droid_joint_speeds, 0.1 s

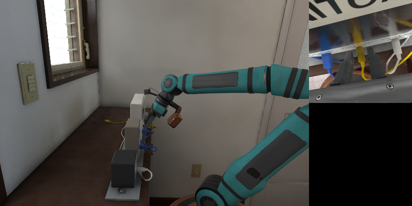R joints -1 -34 135 21 56 136, 399 74 54, 40 30 -86, 61 -80 0, 25. Camera -122 712 390, 58 -77 -27, -79 -61 4

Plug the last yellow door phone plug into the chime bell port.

[0.10, -0.07, -0.17, -0.01, 0.26, -0.01, 0.77]
